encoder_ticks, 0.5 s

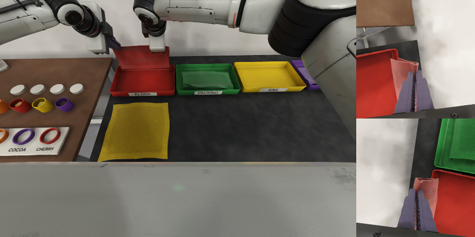R joints 100 -6 -103 60 66 -66 -17, 675 70 157, 66 2 -75, -75 -2 -66, 5. L joints 93 48 -92 93 59 -63 -36, 670 262 159, 67 1 -74, 74 2 67, 5. Torso joints 361. Base. Head 0 60. Camera 137 0 463, 50 0 -87, 0 -100 0
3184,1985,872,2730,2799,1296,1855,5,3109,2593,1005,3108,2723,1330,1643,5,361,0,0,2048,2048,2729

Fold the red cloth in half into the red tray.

3184,1983,871,2729,2797,1295,1857,0,3109,2593,1005,3108,2721,1330,1644,0,361,0,0,2048,2048,2729
